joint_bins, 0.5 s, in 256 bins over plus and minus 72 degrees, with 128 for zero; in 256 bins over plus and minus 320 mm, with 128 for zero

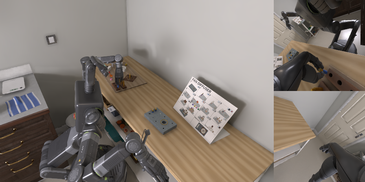R joints 119 111 -72 114 -109 97 -141, 299 -602 183, 0 0 -100, 70 -72 0, 96, tips 15 -12 123, 21 106 124, 4 106 125, -13 107 122, -28 104 102. L joints 82 93 -62 113 132 -94 -81, 309 369 90, 0 0 -100, 27 96 0, 6, tips 15 -35 125, 24 -55 125, 7 -57 126, -9 -40 60, -21 -40 54. Torso joints 164. Base. Camera 90 -1040 1033, 22 78 -59, 96 -28 -1

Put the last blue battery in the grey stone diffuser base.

128 128 128 128 128 128 128 255 128 128 128 128 128 128 128 128 128 128 128 128 128 128 128 134 99 132 140 111 153 195 0 128 127 128 128 129 128 128 128 128 128 128 128 128 128 127 128 128 128 128
